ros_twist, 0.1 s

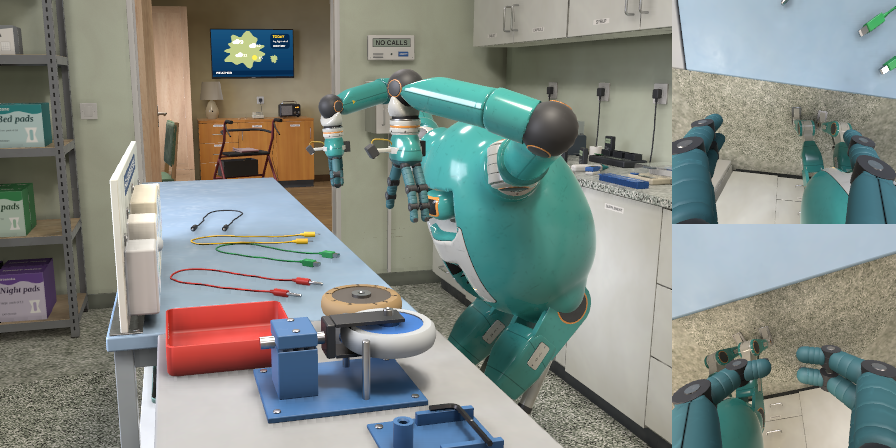R 277 -412 942, -7 3 -100, -29 -96 0, 24, tips 0 -21 129, 12 20 131, -12 20 131. L 362 277 1004, 0 0 -100, 0 -100 0, 126, tips 0 75 145, 12 -74 147, -12 -74 147. Base. Camera 918 1564 1260, -30 -93 -20, -95 31 -1

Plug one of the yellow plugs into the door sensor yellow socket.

right_twist: {linear: {x: 0.000, y: 0.000, z: 0.000}, angular: {x: 0.00, y: 0.00, z: 0.00}}
right_gripper: {position: 0.024}
right_thumb: {thumb_x: 0.000, thumb_y: 0.000, thumb_z: 0.000}
right_index: {index_x: 0.000, index_y: 0.000, index_z: 0.000}
right_middle: {middle_x: 0.000, middle_y: 0.000, middle_z: 0.000}
left_twist: {linear: {x: 0.000, y: 0.000, z: 0.000}, angular: {x: 0.00, y: 0.00, z: 0.00}}
left_gripper: {position: 0.126}
left_thumb: {thumb_x: 0.000, thumb_y: 0.000, thumb_z: 0.000}
left_index: {index_x: 0.000, index_y: 0.000, index_z: 0.000}
left_middle: {middle_x: 0.000, middle_y: 0.000, middle_z: 0.000}
cmd_vel: {linear: {x: 0.070, y: 0.138}, angular: {z: 0.08}}
